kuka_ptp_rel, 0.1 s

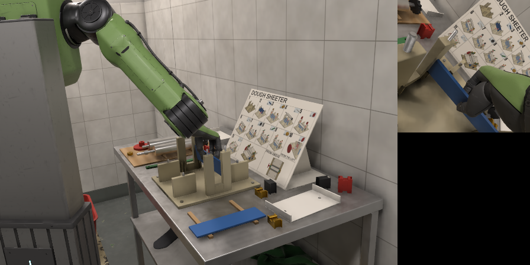R joints -27 42 119 -82 66, 302 -410 78, -18 -12 -98, 68 -73 -4, 2, tips 16 36 124, 21 54 125, 5 52 125, -13 47 121. Torso joints 875. Base. Camera -879 -558 533, 95 14 -28, 13 -99 -6

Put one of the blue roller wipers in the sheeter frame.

PTP_REL {A1 -0.01, A2 -0.10, A3 -0.05, A4 0.07, A5 -0.05}
GRIP(0.0)
